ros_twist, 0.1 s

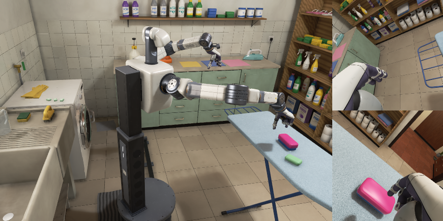R 556 -601 1022, -1 0 -100, 94 -35 -1, 47, tips 15 4 125, 15 89 126, 6 43 74, -10 41 66, -21 39 60. L 588 -14 1229, 0 0 -100, -100 0 0, 96, tips 15 12 123, 21 -106 124, 4 -106 125, -13 -107 122, -28 -104 102. Base. Camera -718 -1157 1731, 54 71 -46, 80 -60 2

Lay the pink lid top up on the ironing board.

right_twist: {linear: {x: 0.140, y: -0.072, z: -0.128}, angular: {x: -0.05, y: 0.05, z: -0.19}}
right_gripper: {position: 0.046}
right_thumb: {thumb_x: 0.000, thumb_y: 0.000, thumb_z: 0.000}
right_index: {index_x: 0.000, index_y: 0.000, index_z: 0.000}
right_middle: {middle_x: 0.000, middle_y: 0.000, middle_z: 0.000}
right_ring: {ring_x: 0.000, ring_y: 0.000, ring_z: 0.000}
right_little: {little_x: 0.000, little_y: 0.000, little_z: 0.000}
left_twist: {linear: {x: 0.000, y: 0.000, z: 0.000}, angular: {x: 0.00, y: 0.00, z: 0.00}}
left_gripper: {position: 0.096}
left_thumb: {thumb_x: 0.000, thumb_y: 0.000, thumb_z: 0.000}
left_index: {index_x: 0.000, index_y: 0.000, index_z: 0.000}
left_middle: {middle_x: 0.000, middle_y: 0.000, middle_z: 0.000}
left_ring: {ring_x: 0.000, ring_y: 0.000, ring_z: 0.000}
left_little: {little_x: 0.000, little_y: 0.000, little_z: 0.000}
cmd_vel: {linear: {x: 0.000, y: 0.000}, angular: {z: 0.00}}
